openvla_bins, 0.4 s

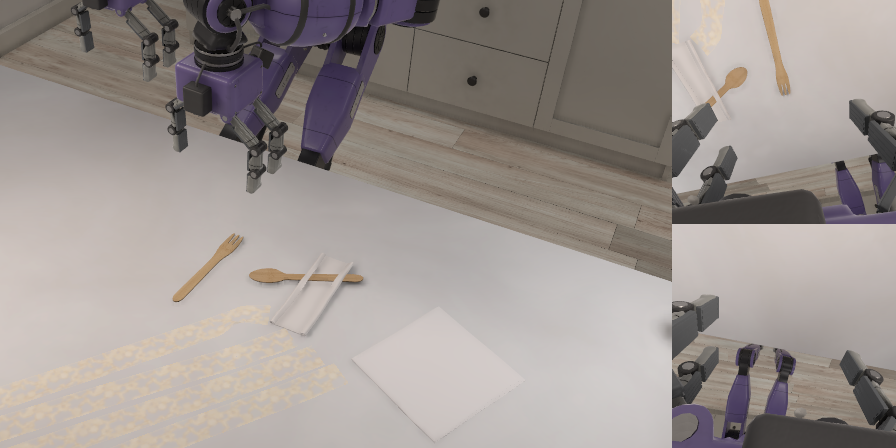R -342 -263 1375, -6 78 63, -90 -31 30, 128. L -162 -85 1210, -6 78 63, -88 -34 33, 128. Camera 862, 6 -78 -63

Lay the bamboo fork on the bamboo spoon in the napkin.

128 128 128 128 128 128 255 127 138 136 127 129 126 175
